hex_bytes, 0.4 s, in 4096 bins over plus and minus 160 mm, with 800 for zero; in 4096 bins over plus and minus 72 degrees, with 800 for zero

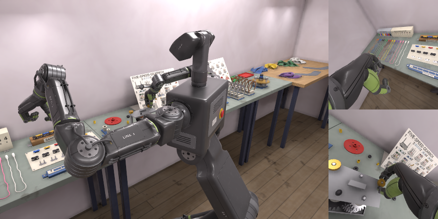R -101 614 1398, 0 100 0, -47 0 88, 20, tips 16 29 124, 24 65 125, 6 63 125, -10 42 56, -22 42 51. L -456 393 750, 0 98 18, 100 0 0, 23, tips 17 -20 107, 16 -73 108, 6 -44 74, -10 -40 66, -22 -39 60. Base. Camera 769, 0 42 91, 100 1 0

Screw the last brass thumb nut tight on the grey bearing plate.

8157F380480380BD61F238008008008008008008008008008008008008008008008007FC802800800800C1E800800800800800800800800800800800800800800800800800800
